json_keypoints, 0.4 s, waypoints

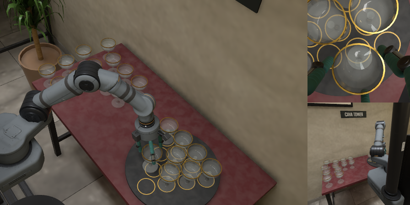R 536 -289 150, 8 -15 -98, -51 -86 9, 90. Base. Camera -74 -862 1416, 48 46 -75, 76 -65 8
{"arm": {"points": [526.1, -270.1, 268.0, 563.8, -241.7, 144.7, 507.9, -335.6, 154.9]}, "base": [0.0, 0.0, 0.000]}

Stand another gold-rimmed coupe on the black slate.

{"arm": {"points": [527.8, -272.0, 267.5, 562.5, -249.3, 144.8, 513.2, -332.4, 154.0]}, "base": [0.0, 0.2, 0.000]}
